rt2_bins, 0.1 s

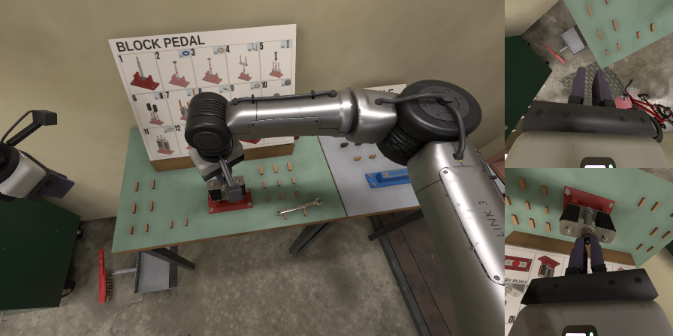R 480 24 152, 0 0 -100, -43 90 0, 9. L 471 345 204, 13 -11 -98, -65 -76 0, 15. Base. Head -8 60. Camera 226 -10 605, 49 -7 -87, -14 -99 0

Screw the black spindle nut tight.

0 128 127 128 128 128 83 237 128 128 128 128 128 128 214 128 128 128 128 128
